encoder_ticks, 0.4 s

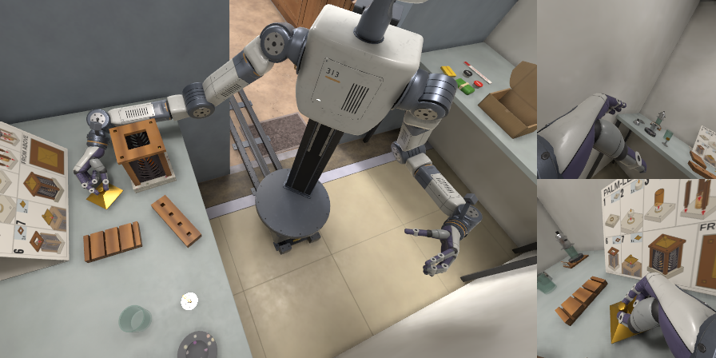R joints 23 39 34 45 76 -66 -13, 571 -596 41, 42 70 -57, 86 -51 0, 4, tips 15 32 124, 16 60 125, 6 43 73, -10 40 65, -21 39 59. L joints -23 14 44 113 115 -63 -13, 384 360 176, 43 -88 -19, -85 -34 -40, 96, tips 15 12 123, 21 -106 124, 4 -106 125, -13 -107 122, -28 -104 102. Torso joints 708. Base. Camera 783 -21 855, -52 -10 -85, -38 92 12
2312,2487,2430,2561,2917,1292,1896,4,15,32,124,16,60,125,6,43,73,-10,40,65,-21,39,59,1783,2211,2551,3332,3361,1337,1898,96,15,12,123,21,-106,124,4,-106,125,-13,-107,122,-28,-104,102,708,0,0,2048

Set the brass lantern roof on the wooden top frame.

2306,2488,2430,2582,2915,1288,1915,0,17,53,116,19,40,117,6,43,69,-10,40,61,-21,40,55,1782,2211,2551,3332,3362,1336,1898,96,15,12,123,21,-106,124,4,-106,125,-13,-107,122,-28,-104,102,708,0,0,2048
